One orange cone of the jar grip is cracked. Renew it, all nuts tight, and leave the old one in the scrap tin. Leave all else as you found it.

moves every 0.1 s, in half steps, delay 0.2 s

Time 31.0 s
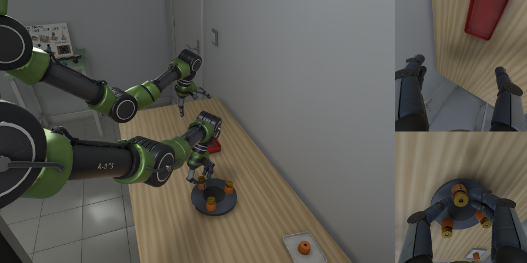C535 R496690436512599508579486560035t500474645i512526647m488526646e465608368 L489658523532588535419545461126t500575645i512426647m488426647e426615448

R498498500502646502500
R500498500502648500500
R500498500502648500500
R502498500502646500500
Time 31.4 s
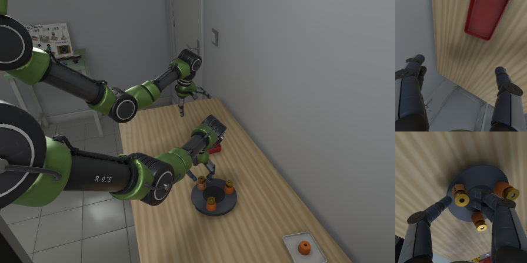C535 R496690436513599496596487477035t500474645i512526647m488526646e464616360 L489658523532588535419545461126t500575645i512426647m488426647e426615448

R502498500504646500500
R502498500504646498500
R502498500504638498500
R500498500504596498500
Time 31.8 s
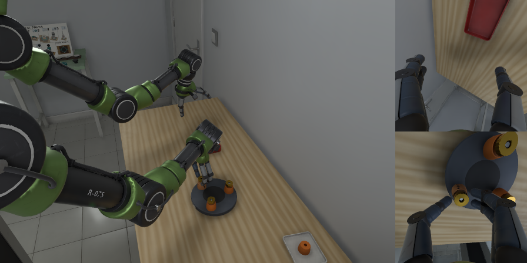C535 R496690437505599487543487411035t500474645i512526647m488526646e459623352 L489658523532588535419545461126t500575645i512426647m488426647e426615448

R500498500502550498500
R500498498
hold
hold
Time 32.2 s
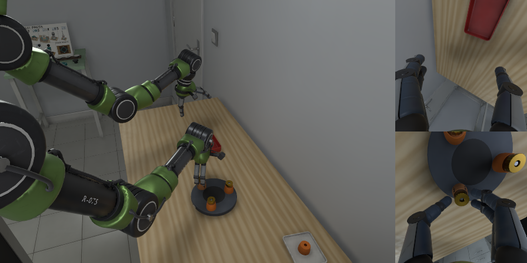C535 R496690437497599488481488403035t500474645i512526647m488526646e455626349 L489658523532588535419545461126t500575645i512426647m488426647e426615448

R500498496500496500500t500504500i500496500m500497500
Ri500495500m500496500
R500500496500494500500t500504500i500495500
R500500498500494500500t500504500i500495500m500496500
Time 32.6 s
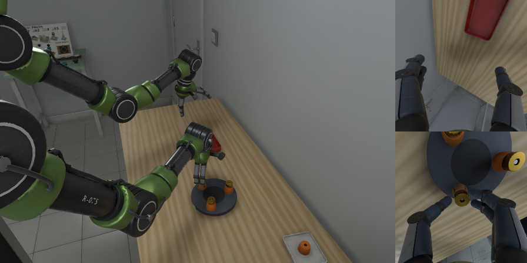C535 R496690437498599488480488403034t500474645i512525647m488525646e455626349 L489658523532588535419545461126t500575645i512426647m488426647e426615448

R500500498500494500500t500504500i500495500m500496500
R500498498500486500500t500504500m500496500
R498498496500448500500t500500501i500499500m500501500
R495498494500402500500t500510496i500492497m500493498
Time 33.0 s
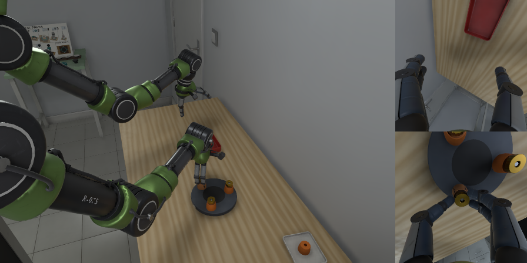C535 R497690437498599488483487402023t500479645i512519647m488520646e455626349 L489658523532588535419545461126t500575645i512426647m488426647e426615448

R495498494500370500500t500520491i500484494m500486495
R496498496500358502500t500525487i500482492m500483493
R495498494500354502500t500526487i500482492m500483493
R495496492500354502500t500526487i500481492m500482493
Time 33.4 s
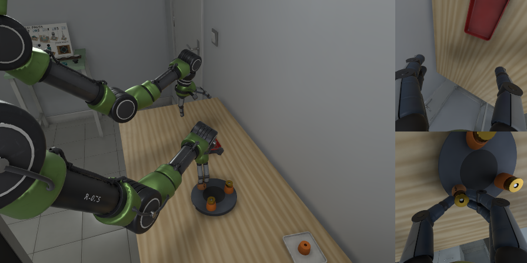C535 R496690437504599487529487405018t500481645i512515646m488517645e458624351 L489658523532588535419545461126t500575645i512426647m488426647e426615448

R497496492500354502500t500527486i500480491m500480492
R499496492500354502500
R499496492498354500500
R501496492500354498500m500481492
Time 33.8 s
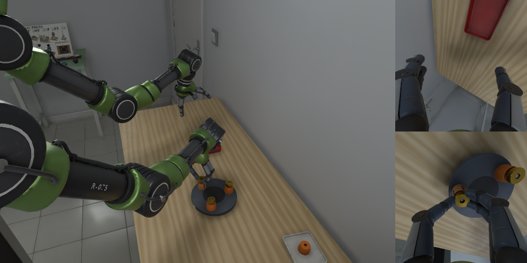C535 R496690437513599495592486462016t500483644i512515645m488516645e463618358 L489658523532588535419545461126t500575645i512426647m488426647e426615448

R501496492500354496500
R503496492500354496500
R503494494498354498500
R505494493498354498500t500526487i500480492
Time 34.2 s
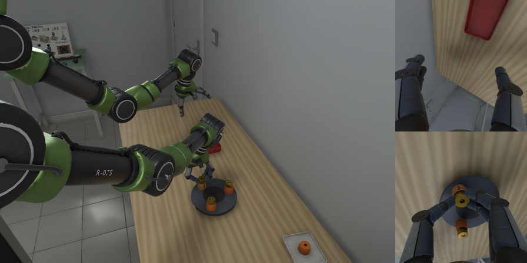C535 R496690436512599508587485547016t500483644i512515645m488516645e465611365 L489658523532588535419545461126t500575645i512426647m488426647e426615448

R506494495498352498500
R506496497498352496500
R506496497496354496500
R506496499495354494500
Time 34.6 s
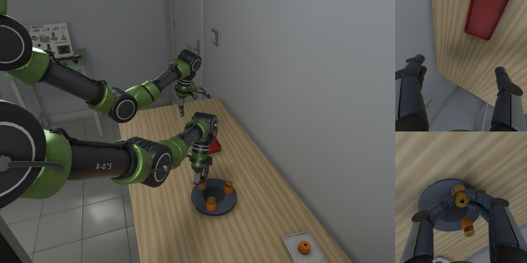C535 R496690436502599515519485597016t500483644i512515646m488516645e463609368 L489658523532588535419545461126t500575645i512426647m488426647e426615448

R504496502497354494500t500525488i500481492m500482492
R504496502500352496500
R502496502500354496500
R502496502502354498500t500524489i500482492m500482493
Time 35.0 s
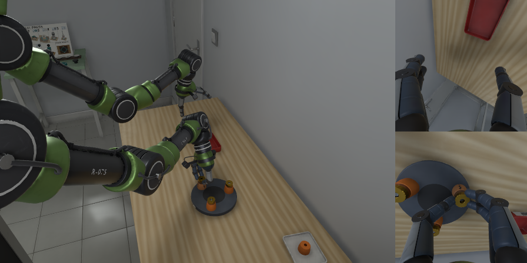C535 R497690436491599510437487577016t500483644i512515646m488516645e458614365 L489658523532588535419545461126t500575645i512426647m488426647e426615448

R500496502502354498500
R498496502502354498500
R498496502502354498500
R498496500504362498500
